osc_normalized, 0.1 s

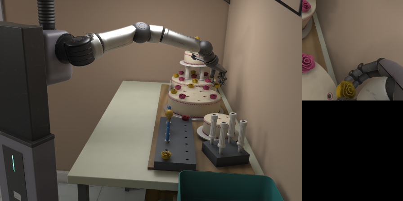R 584 -533 148, 0 0 -100, 86 -51 0, 23, tips 13 22 104, 21 58 105, 5 58 105, -9 36 47. Base. Camera -799 -1044 547, 80 51 -32, 54 -84 3

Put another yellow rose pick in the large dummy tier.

[-0.006, 0.000, -0.031, 0.000, 0.000, 0.000, 0.79, 0.000, 0.000, 0.000, 0.000, 0.000, 0.000, 0.000, 0.000, 0.000, 0.000, 0.000, 0.000, 0.000, 0.000, 0.000]
